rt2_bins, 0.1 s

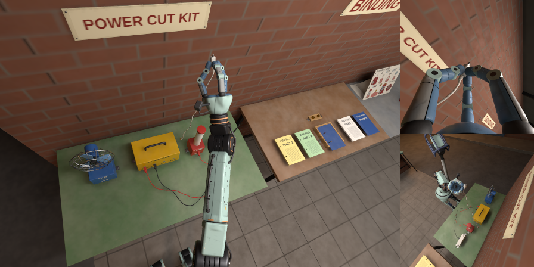R 634 -302 825, 79 -17 59, -47 -79 40, 5, tips 0 -14 145, 5 1 142, -11 7 145. Base. Camera 268 17 1256, 35 -34 -87, -45 -88 17

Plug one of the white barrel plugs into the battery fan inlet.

0 128 128 128 128 128 128 251 128 128 128 128 128 127 128 128 128 123 129 128
